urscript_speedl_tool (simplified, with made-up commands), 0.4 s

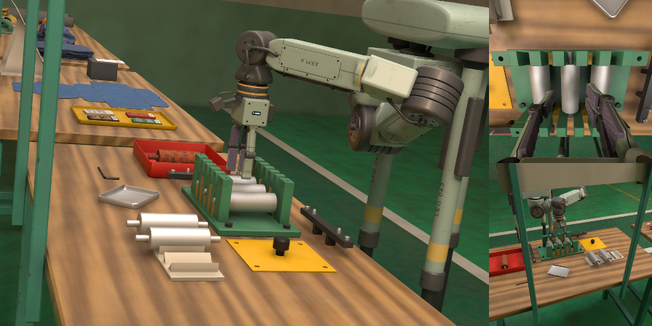R 43 372 1639, 0 100 0, -30 0 95, 53. Base. Camera 474, 3 22 98, 99 -13 0

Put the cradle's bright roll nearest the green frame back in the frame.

speedl(in_tool([0.040, -0.037, -0.070, 0.00, 0.00, 0.00]), a=5)
rq_move(141)
set_base([0.000, 0.000, 0.000])
